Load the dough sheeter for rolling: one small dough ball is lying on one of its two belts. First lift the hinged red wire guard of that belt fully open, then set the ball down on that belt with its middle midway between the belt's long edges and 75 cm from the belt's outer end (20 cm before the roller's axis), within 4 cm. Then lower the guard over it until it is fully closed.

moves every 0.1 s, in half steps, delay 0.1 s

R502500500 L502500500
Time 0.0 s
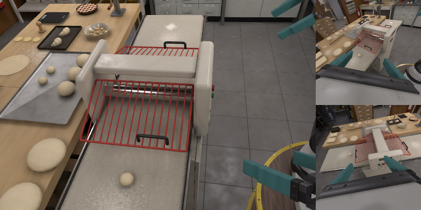C546 R579605429424563514514494599110e679597354 L540605310455556570589533531110e652598253

R500498498
R494496492500496502500
R479490481498490506500
R448486471498484508500
R416490470502484508500e475478525
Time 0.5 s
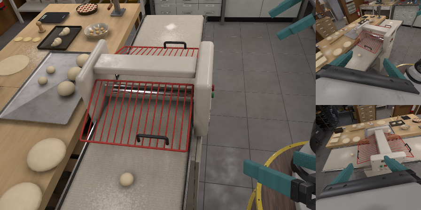C546 R575604426421561510509495599110e679597355 L540605310455556570589533531110e652598253

R397500480506488506500e457468520
R385510486506490504500e443462521
R373522489506490504500e433460524
R361534487506492506500e425460528
R355548486504494506500e420462534
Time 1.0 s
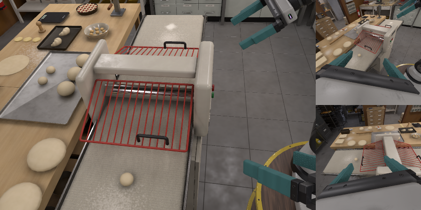C546 R544607421419558504498490599110e667588362 L540605310455556570589533531110e652598253

R357562484502494506500e414466539
R361576483e408470545
R367590483e407476551
R377600481496502502500e405484555
R393610480494504502500e407490559
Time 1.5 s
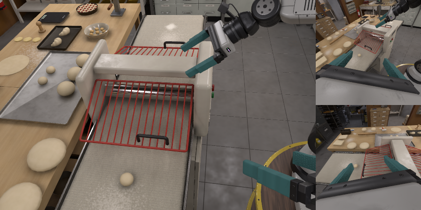C546 R505627416417556501494489599110e642579374 L539605310455556570589533531110e652598253

R411616483494506500500e409498561
R429620482494508496500
R445618481494510494500
R461612478494510492500
R475606481493510490500e433520560
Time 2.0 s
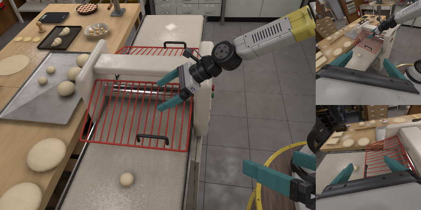C546 R483660410419559503501496600110e617579391 L539605310455556570589533531110e652598253

R487598481495510490500e443524559
R497586484495510490500e451524555
R503572482497508490500e458524544
R507560486497506490500e466520536
R507544488498506492500e475518527
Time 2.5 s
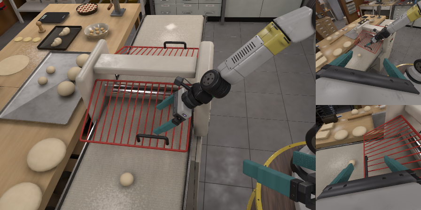C546 R480684405426567507509499600110e602585405 L540605310455556570589533531110e652598253

R508530492498504496500
R506516496
R504504498500500498500
hold
L502498500
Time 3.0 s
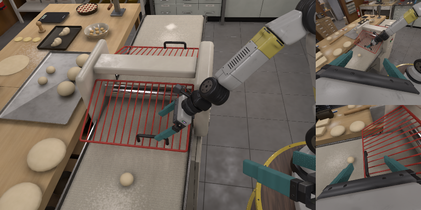C546 R481690403428569508512500599110e598588409 L540605310455556570589533531110e652598253

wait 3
R504498502
hold
R504498500
hold
hold
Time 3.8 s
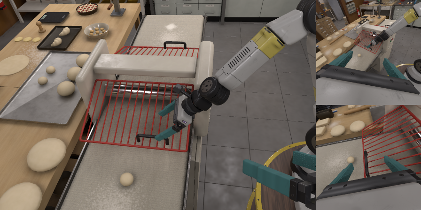C546 R482690404428569508512500599110e599588409 L539605310455556570589533531110e652598253

R496504498500500498460
R488512497500502496460
R478524493500506492460
R472536492499508486460
R470544492499506484460
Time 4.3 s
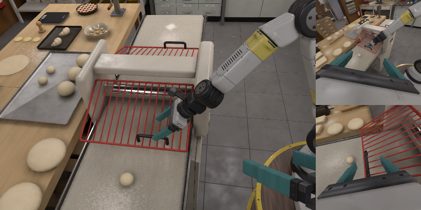C546 R478694403432573510515500599074e594589409 L539605310455556570589533531110e652598253

R474546495499506486470
R480538499500504492500
R484530501500502498487
R490520501
R496512500
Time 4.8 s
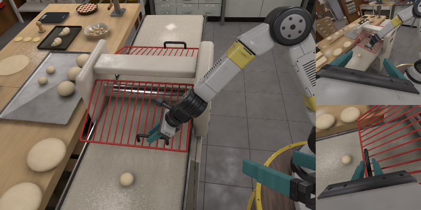C546 R471705402439579512518499598028e580597412 L539605310455556570589533531110e652598253

R500504500
R502500500
hold
R502500500500500500472
hold
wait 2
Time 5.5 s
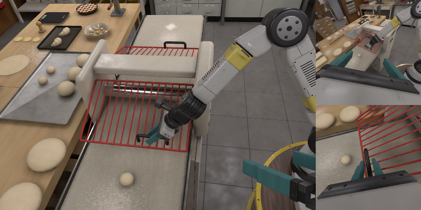C546 R470706402439579512518499598028e578598413 L539605310455556570589533531110e652598253

hold
hold
hold
hold
R502484498498500500500 L494508504
R502466496496500500500 L482518509
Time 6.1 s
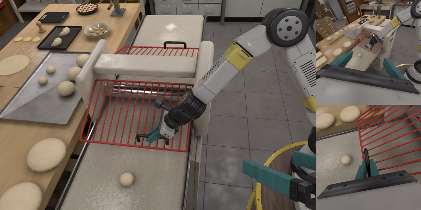C546 R470706402439579512518499598014e578598413 L539605310455556570589533531110e652598253

R502438494492500502500 L471532516
R502418494492500502500 L459542522498500500500
R504400500490500505500 L448554531498498500500
R504388508488500505500 L440562535498494498494
R507386518488500505500e555490525 L440566537498492496500
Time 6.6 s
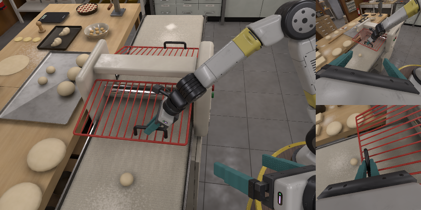C546 R470688400439579503518510598014e587594414 L527617316455557569589533532110e645594255

R509388526488502507500e551496525 L440568537498488496491
R510392536490502507500 L440568537498486494500
R512394543490502507500 L442568539498484494497
R515400551488502505500e536512536 L442568539498482494500
R515406559488502505500e529526551 L442568539498482494496
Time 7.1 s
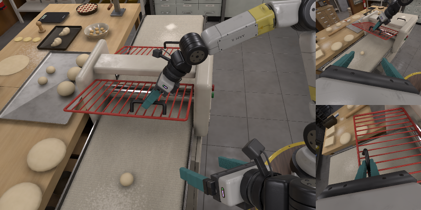C546 R472660408437577492517524596014e601594422 L510636327451561562587528541098e630586262

R518410567490502505500e523538559 L442568539498480492500
R520416575490502505500e517538555 L444570539500478492497
R520424581490502505500e509544556 L444570541500478492500
R523432585488502505500e503544548 L444570541500478492496
R523440587490502505500e498538538 L444570539500478492500
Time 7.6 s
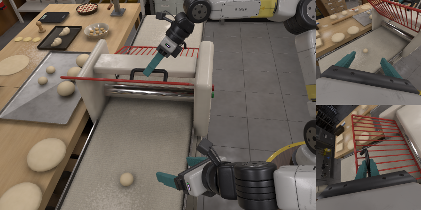C546 R475638426435573481516537591014e607604438 L493656338445566551580522556087e611580274

R523450585492502502500e490542539 L446570539502478494497
R522462577494502502500e488538531 L446570541502478494500
R519474563494502502500 L446570541502476492497
R517484547 L446570541504476492500
R514490535500502500500 L448568541504478492496
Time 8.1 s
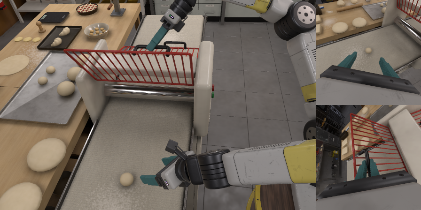C546 R478628444433569474515547587014e605614447 L477676349441571540567515572081e588580291

R513492527500502500500 L448570539504478492500
R513494525 L448572541506480494500
R511496517502502500500 L450572539506480494500
L450572537506482494500
L452572541506484494500
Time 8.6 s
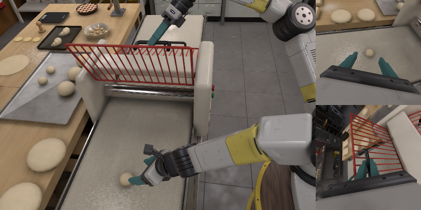C546 R479627448432569473515549586014e604616448 L462697360440574531553508584077e567588309

R511498513 L454572535506484494500
L462562532506488496500
L469550526506490498500
L479536515504494498500
L488522509502496500500
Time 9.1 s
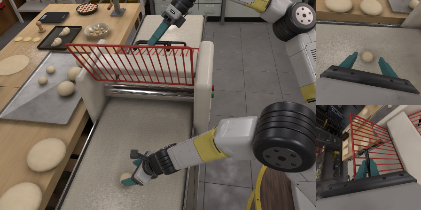C546 R479627448432568473515548586014e605616448 L451715369441576527542501591077e550601320

L496508502
hold
hold
L504498500
L502500500
L496508502
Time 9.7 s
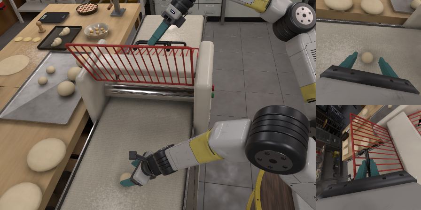C546 R479626448432569473515548586014e604616448 L450717369440575527541500591077e547604321

L490520505
L484536507
L478548507
L480548507
L484538505502500500497
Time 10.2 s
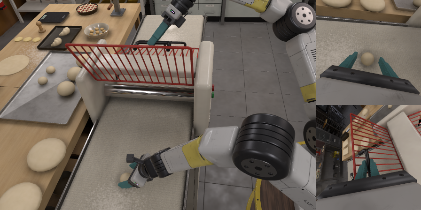C546 R479626448432569473515548586014e604616448 L446725371440576527541501591077e540610321

L492526504
L496516502
L500508500
L502502500500500500497
hold
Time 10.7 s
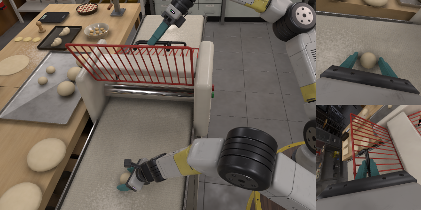C546 R479626448432569473515548586014e604616448 L443732372440575527541500591074e534616319

L504498498500500500497
hold
L502498500500500500497
L502498500
L502498500500500502497
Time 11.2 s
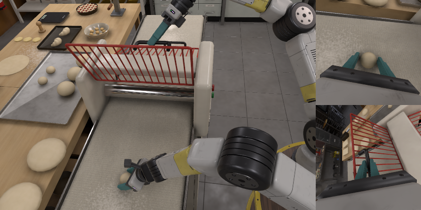C546 R479626448432569473515548586014e604616448 L443732372441576527541500591065e534616319

hold
L504500498500500500497
hold
L502498500500500500497
hold
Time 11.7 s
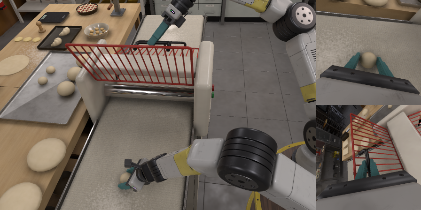C546 R479626448432569473515548586014e604616448 L443732372440575527541500591059e534616319

L502498498500500500497
hold
hold
L502488500500500500497
L504474502
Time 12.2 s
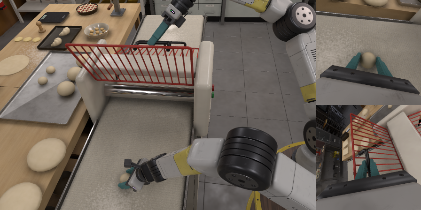C546 R479626448432569473515548586014e604616448 L443732372440575527541500591054e534616319

L507458518500502500500
L510446536500504500497
L513446563500508502500
L517460587500510504500
L521476599500512502500
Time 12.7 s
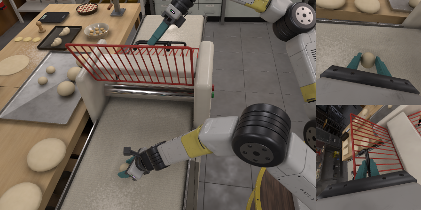C546 R479626448432569473515548586014e604616448 L445721380441575530545500590050e545610332

L522484603502516502497
L522492605502518504496
L522498603502518504508
L522500605502516502500
L522504603502516502508
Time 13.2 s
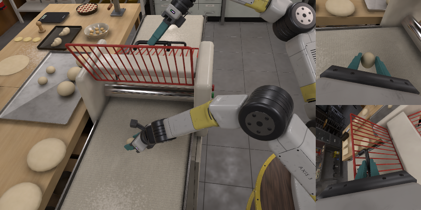C546 R479626448432568473515548586014e604616448 L450717409445574539557500582047e552616350

L521510601502516504500
L519518597502514504500
L518532581502510502500
L515542559
L508542534502502500500
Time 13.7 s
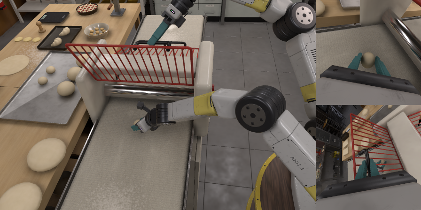C546 R479626448432568473515548586014e604616448 L455723436449572546568500574047e556629364

L505538514
L502526500
L500512498500500502500
L502504498
hold
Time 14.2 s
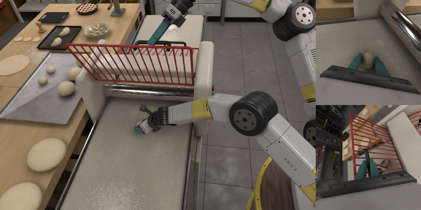C546 R479626448432568473515548586014e604616448 L456732441449572547568500573047e553636367

hold
L504500496500500500531
R511500513
L502500498
hold
hold
